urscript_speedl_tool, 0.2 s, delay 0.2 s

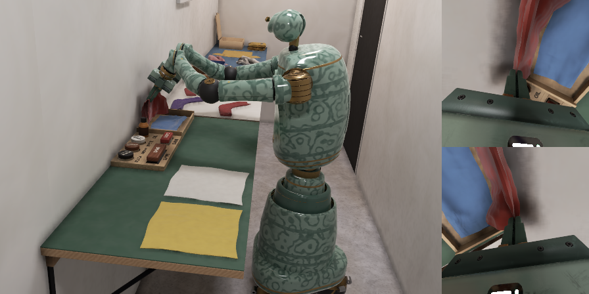R -256 516 2026, -54 84 5, -84 -54 10, 2. L -274 521 1862, -53 85 5, 84 53 -10, 2. Base. Camera 674, 2 36 93, 100 -6 0

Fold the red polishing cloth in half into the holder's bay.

speedl(in_tool([0.003, 0.008, 0.011, -0.11, 0.00, -0.01]), a=5) # right
rq_move(250) # right
speedl(in_tool([0.001, -0.011, 0.013, 0.11, 0.01, -0.01]), a=5) # left
rq_move(254) # left
set_base([0.000, 0.000, 0.00])
